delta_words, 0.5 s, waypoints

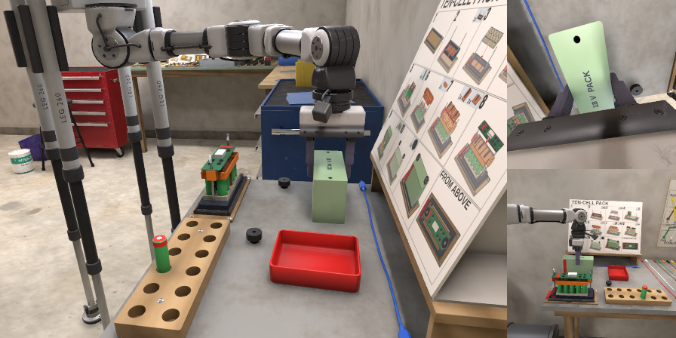R 136 259 627, 0 100 0, -99 0 16, 57. Camera 327, -1 37 93, 100 3 0

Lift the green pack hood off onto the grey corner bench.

R down 2 tipaway 0 open 11
